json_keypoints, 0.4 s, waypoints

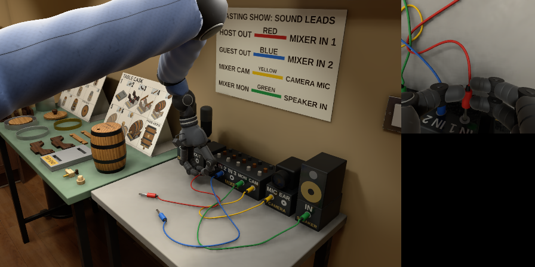R 834 4 37, 7 -26 -96, -9 96 -26, 6, tips 0 -16 159, 15 11 160, -15 13 160. Camera 195 -773 595, 59 72 -37, 77 -63 0
{"arm": {"points": [824.7, 35.1, 152.9, 834.8, -8.3, 40.7, 832.4, 16.5, 33.9], "thumb": [0.0, -15.9, 158.8], "index": [15.2, 11.4, 160.3], "middle": [-15.2, 13.4, 160.5]}}

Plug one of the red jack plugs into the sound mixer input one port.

{"arm": {"points": [833.5, 35.7, 153.2, 843.5, -4.8, 40.2, 841.6, 14.4, 34.9], "thumb": [0.0, -11.9, 156.8], "index": [15.2, 8.5, 158.0], "middle": [-15.2, 9.3, 158.5]}}
